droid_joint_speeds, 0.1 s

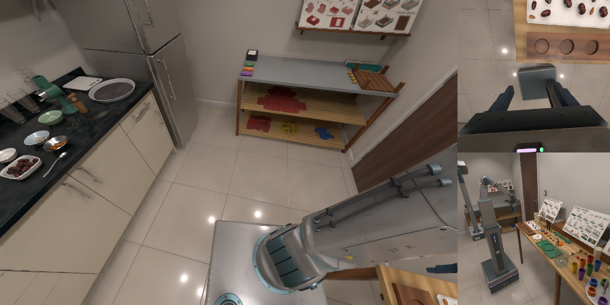R joints 63 11 -37 123 9 48 -14, 14 -379 212, 0 0 -100, -100 3 0, 84. Torso joints 524. Base. Head 5 51. Camera 0 156 730, 62 5 -78, 8 -100 0

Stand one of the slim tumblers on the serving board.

[0.02, 0.01, 0.00, -0.01, 0.02, 0.00, -0.04, 0.24, 0.000, -0.109, 0.000, -0.04, 0.00, 0.00]
